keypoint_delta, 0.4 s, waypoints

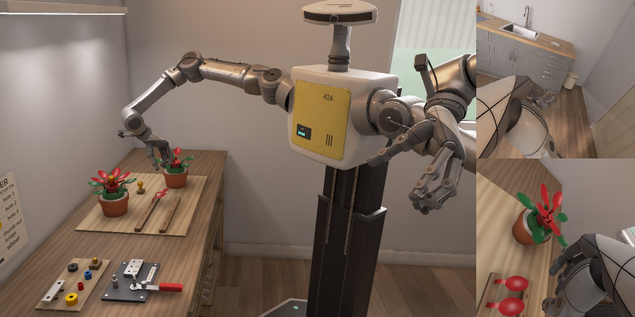R -316 598 1430, 23 94 -24, 50 10 86, 21, tips 14 25 134, 25 78 135, 6 48 125, -11 70 131. L 256 238 540, -76 63 -12, -25 -13 96, 104, tips 9 10 133, 25 -112 135, 6 -113 135, -11 -113 131. Base. Camera 785, 1 37 93, 100 -2 0

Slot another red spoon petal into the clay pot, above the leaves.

R488560450533501524498501544t500499499m500500500 L500500500500500500500500500 B500500500
